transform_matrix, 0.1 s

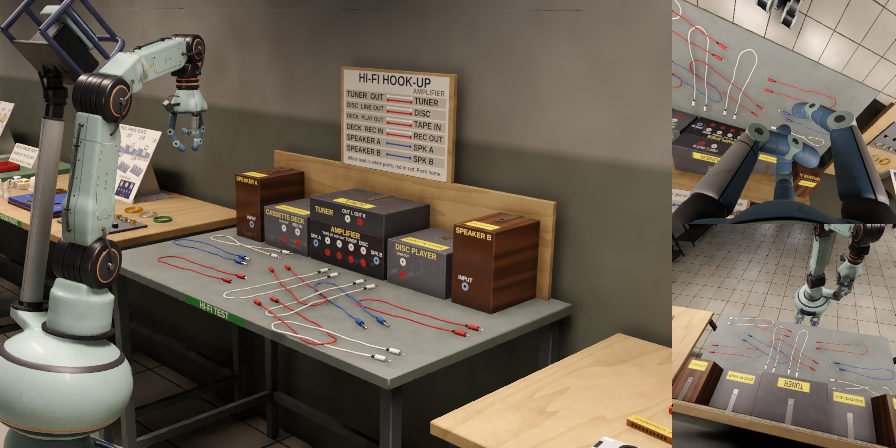R 308 158 385, 0 0 -100, 0 100 0, 29, tips 0 29 102, 17 10 146, -17 10 146. Base. Camera -675 -1936 745, 55 80 -24, 82 -57 0
matrix: -1.000 0.000 0.000 0.308 0.000 1.000 -0.001 0.158 0.000 -0.001 -1.000 0.385; gripper: 0.029; thumb: 0.000 0.029 0.102; index: 0.017 0.010 0.146; middle: -0.017 0.010 0.146
base: 0.000 0.000 0.000

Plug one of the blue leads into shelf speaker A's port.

matrix: -1.000 0.000 -0.001 0.308 0.000 1.000 0.000 0.157 0.001 0.000 -1.000 0.385; gripper: 0.028; thumb: 0.000 0.028 0.102
base: -0.003 0.032 0.035
